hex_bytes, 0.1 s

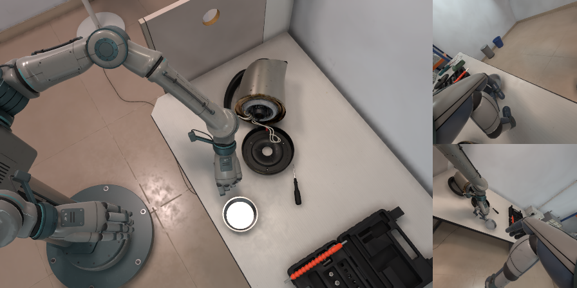R -291 749 151, 0 100 0, 99 0 16, 93, tips 15 -10 122, 21 103 119, 4 105 123, -13 105 119, -28 101 98. L -51 1043 329, -7 100 3, -13 -4 99, 5, tips 18 -31 104, 18 -64 105, 6 -37 87, -9 -31 78, -19 -32 71. Camera 1079, -6 92 40, 100 6 0

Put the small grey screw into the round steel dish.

8008008008008008000008008008008008008008008008008008008008008008007AC8418158237D07F1F32800800800800800800800800800800800800800800800
